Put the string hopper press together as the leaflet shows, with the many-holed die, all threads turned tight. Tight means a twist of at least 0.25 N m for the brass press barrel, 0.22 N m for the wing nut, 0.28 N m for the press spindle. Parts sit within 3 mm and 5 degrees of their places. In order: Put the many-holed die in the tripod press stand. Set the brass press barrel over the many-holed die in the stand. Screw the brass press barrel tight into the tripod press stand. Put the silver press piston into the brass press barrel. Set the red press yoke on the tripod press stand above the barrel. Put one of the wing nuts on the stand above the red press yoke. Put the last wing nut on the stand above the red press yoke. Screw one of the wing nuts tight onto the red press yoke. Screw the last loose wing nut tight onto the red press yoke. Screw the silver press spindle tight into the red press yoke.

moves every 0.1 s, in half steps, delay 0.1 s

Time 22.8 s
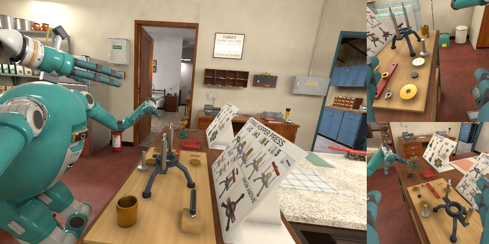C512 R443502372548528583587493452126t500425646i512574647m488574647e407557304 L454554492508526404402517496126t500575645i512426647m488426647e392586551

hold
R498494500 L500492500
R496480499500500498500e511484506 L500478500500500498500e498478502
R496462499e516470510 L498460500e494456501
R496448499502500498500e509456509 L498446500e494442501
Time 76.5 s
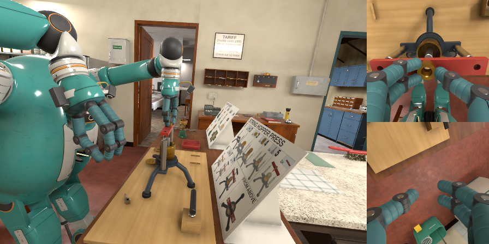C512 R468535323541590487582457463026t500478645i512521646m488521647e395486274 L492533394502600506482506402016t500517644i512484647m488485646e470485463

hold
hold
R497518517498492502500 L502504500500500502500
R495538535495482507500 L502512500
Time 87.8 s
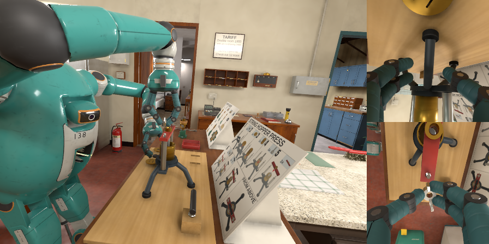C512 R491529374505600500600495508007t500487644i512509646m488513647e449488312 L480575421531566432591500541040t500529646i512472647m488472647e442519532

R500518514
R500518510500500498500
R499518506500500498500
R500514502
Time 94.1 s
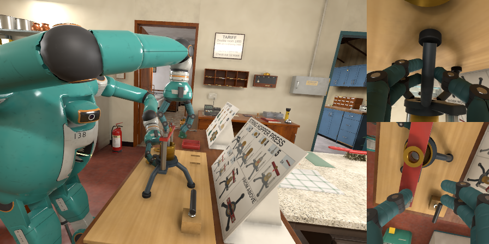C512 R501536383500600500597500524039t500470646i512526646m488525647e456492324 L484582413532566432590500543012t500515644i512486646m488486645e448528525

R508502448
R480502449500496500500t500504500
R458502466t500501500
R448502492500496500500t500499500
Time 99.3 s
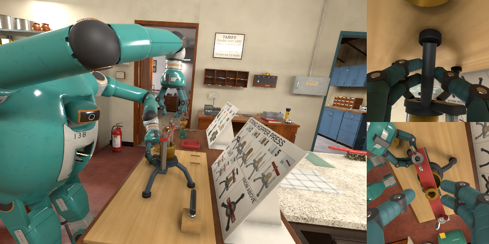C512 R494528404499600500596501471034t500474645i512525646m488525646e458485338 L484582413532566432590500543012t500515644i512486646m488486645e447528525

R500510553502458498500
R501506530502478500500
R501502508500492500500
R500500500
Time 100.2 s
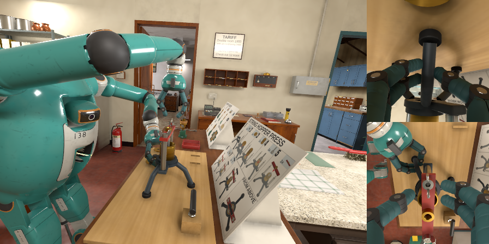C512 R494530413500600500600500498035t500474645i512525646m488525646e460487348 L484582413532566432590500543012t500515644i512486646m488486645e447528525

R502526510
R503522506
R517512518
R535504529
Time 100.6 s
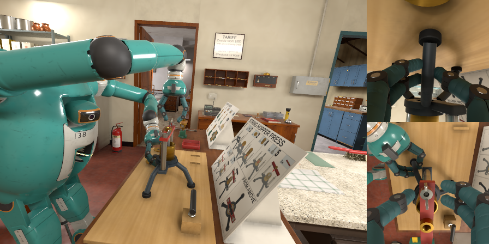C512 R496535416500600500600500498035t500474645i512525646m488525646e461490351 L484582413532566432590500543012t500515644i512486646m488486645e447528525

R547500517500498498500
R550500494
R539500467502498498500
R521500452
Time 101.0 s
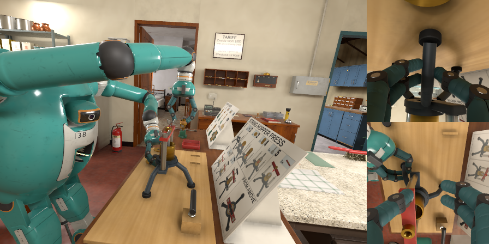C512 R505535416500600500600500499037t500471646i512525646m488525646e460490357 L484582413532566432590500543012t500515644i512486646m488486645e448528525

R494500448500498500500t500503499
R467502457
R450502480500498500500t500501500
R446502506t500499501
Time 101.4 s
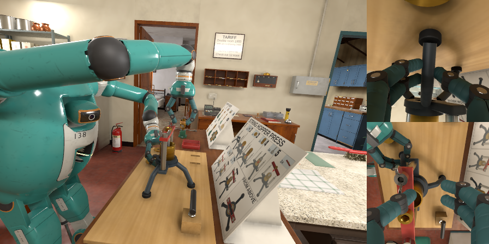C512 R502535407501600500600499500032t500476644i512525646m488525646e461490347 L484582413532566432590500543012t500515644i512486646m488486645e447528525

R461500533500496502500t500497501
R480500550
R506500552t500496501
R531500544500498500500
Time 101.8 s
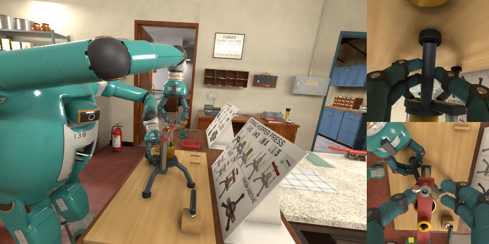C512 R496535416500600500600500502035t500473645i512525646m488525646e461490351 L484582413532566432590500543012t500515644i512486646m488486645e447528525

R548500521
R552500494500498498500
R539500467
R521500452t500503499
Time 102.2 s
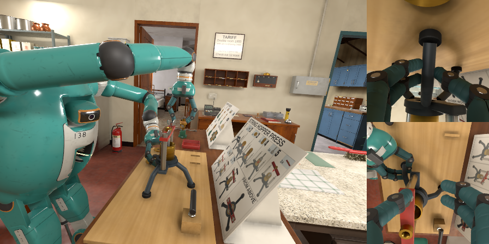C512 R504535417500600500600500504039t500470646i512525646m488525646e460490358 L484582413532566432590500543012t500515644i512486646m488486645e448528525

R496502448t500504499
R471502456500498500500t500503499
R452502479500496500500t500501500
R446502504
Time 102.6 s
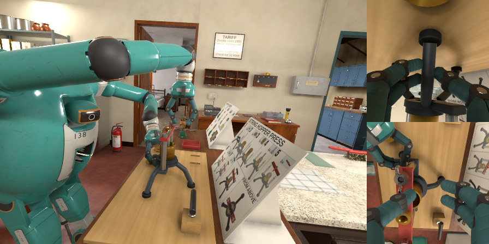C512 R501536408501600500600499505032t500476645i512525646m488525646e460490345 L484582413532566432590500543012t500515644i512486646m488486645e447528525

R458500531t500498501
R479500548500498502500t500497501
R506500554t500496501
R530500546500498500500
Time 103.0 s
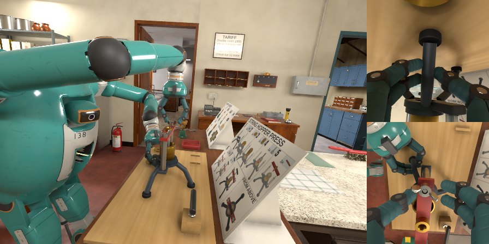C512 R496536416500600500600500506035t500474646i512525646m488525646e461490351 L484582413532566432590500543012t500515644i512486646m488486645e447528525

R546500521
R552500494500498498500
R542500469
R523500454500498500500t500504499
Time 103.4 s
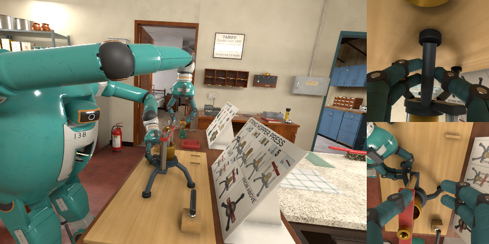C512 R504536417500600500600500508039t500470646i512525646m488525646e460490358 L484582413532566432590500543012t500515644i512486646m488486645e448528525

R496502448500498500500
R470502454t500503499
R452502477500498500500t500501500
R446500504
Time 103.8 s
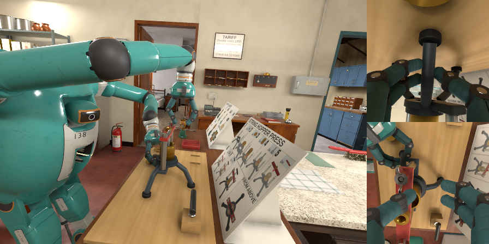C512 R501536408500600500600500509032t500476645i512525646m488525646e461491346 L484582413532566432590500543012t500515644i512486646m488486645e447528525

R458500531500498500500t500497501
R477500548500498500500
R504500552t500496501
R529500544500498500500t500497501
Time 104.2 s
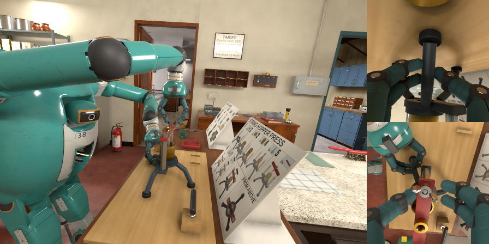C512 R495536415500600500599500510034t500474645i512525646m488525646e461490348 L484582413532566432590500543012t500515644i512486646m488486645e447528525

R546502521500498500500
R552500498500498500500
R542500471
R523500454500498498500t500504499
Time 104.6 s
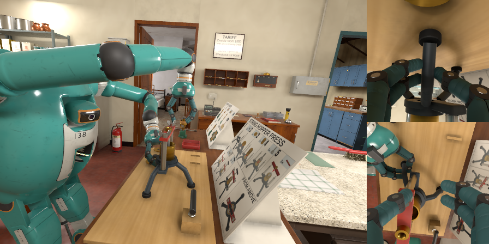C512 R505536417499600500599501512039t500470646i512525646m488525646e461490358 L484582413532566432590500543012t500515644i512486646m488486645e448528525

R498502448500498498500
R472502454500498500500t500503499
R454502475500498500500
R446502503500498500500t500504500i500496500m500496500
